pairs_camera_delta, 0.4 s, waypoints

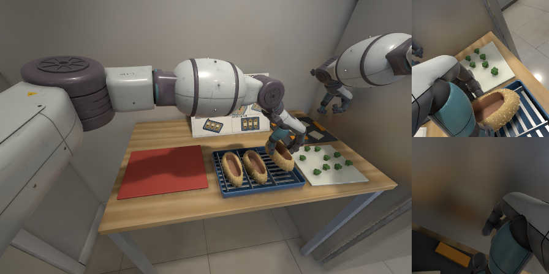R 627 -117 805, 1 79 62, 100 -3 3, 21, tips 24 30 133, 25 87 135, 8 54 93. L 282 47 587, -1 79 62, -99 8 -12, 55, tips 22 -20 153, 29 -94 154, 5 -96 155. Base. Camera 1368, 0 -79 -62

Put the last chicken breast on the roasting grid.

R: position x=-1 y=+0 z=-1 rotation rx=+0.0 ry=-0.5 rz=-0.4 grip=-1 thumb thumb_x=+0 thumb_y=+0 thumb_z=+0 index index_x=+0 index_y=+0 index_z=-1 middle middle_x=+0 middle_y=+0 middle_z=-1 | L: position x=+0 y=+4 z=+2 rotation rx=-0.1 ry=+0.1 rz=-0.1 grip=-15 thumb thumb_x=+1 thumb_y=-24 thumb_z=-5 index index_x=+0 index_y=+14 index_z=-3 middle middle_x=+0 middle_y=+9 middle_z=-2 | base forward=+0 left=+0 turn_left=+0.0
